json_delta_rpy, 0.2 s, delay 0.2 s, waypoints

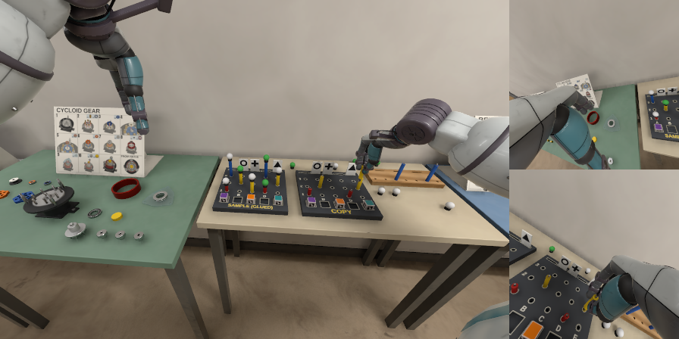R 538 -674 964, 5 -3 -100, 82 -57 5, 0, tips 21 46 153, 34 69 155, 9 64 153. L 717 -41 1208, 0 0 -100, -100 0 0, 119, tips 22 14 152, 30 -130 154, 6 -130 154. Base. Camera 229 -45 1351, 71 -42 -56, -50 -86 0

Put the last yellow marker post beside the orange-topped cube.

{"right": {"position": {"x": 24.4, "y": 70.8, "z": -36.3}, "rotation": {"roll": 0.2, "pitch": -0.1, "yaw": 0.3}, "thumb": {"thumb_x": 1.3, "thumb_y": 7.5, "thumb_z": -2.0}, "index": {"index_x": -1.9, "index_y": -6.7, "index_z": -2.6}, "middle": {"middle_x": -0.1, "middle_y": -1.4, "middle_z": -0.7}}, "left": {"position": {"x": 0.1, "y": 0.5, "z": 0.0}, "rotation": {"roll": -0.2, "pitch": -0.2, "yaw": 0.0}}}
